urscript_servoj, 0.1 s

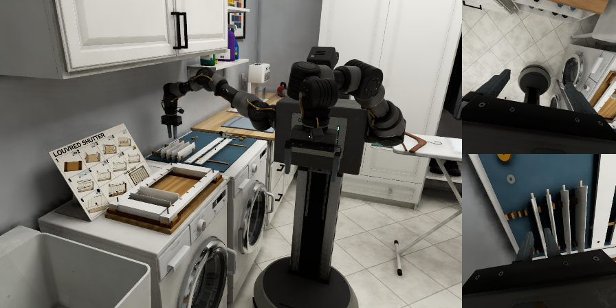R joints 44 123 -105 59 -49 46 39, -88 -850 105, 0 0 -100, -3 100 0, 23. L joints 132 -16 -147 46 -75 76 139, 605 59 336, 0 0 -100, 0 -100 0, 110. Torso joints 691. Base. Camera 1396 180 692, -85 -38 -37, -41 91 0
servoj([0.7754, 2.1477, -1.8263, 1.0338, -0.8586, 0.8073, 0.6791]) # right
rq_move(203) # right
servoj([2.3111, -0.2849, -2.5671, 0.7964, -1.3127, 1.3179, 2.4284]) # left
rq_move(0) # left
set_torso([0.691])
set_base([0.000, 0.000, 0.0000])

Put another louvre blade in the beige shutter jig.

servoj([0.7956, 2.1421, -1.8414, 1.0365, -0.8534, 0.7924, 0.6819]) # right
servoj([2.3117, -0.2859, -2.5676, 0.7963, -1.3125, 1.3187, 2.4289]) # left
set_base([0.000, 0.000, 0.0001])
